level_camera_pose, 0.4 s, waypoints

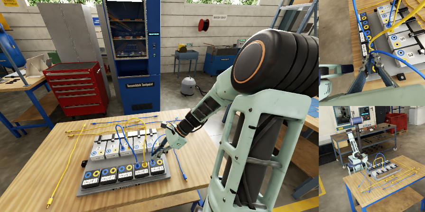R -21 542 374, -63 77 -11, -18 0 98, 9. Base. Head -12 33. Camera 670, 0 55 83, 100 0 0
R495636343437577489482500598009 B500500500 E500500

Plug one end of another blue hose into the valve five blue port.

R494639343437577489482500598000
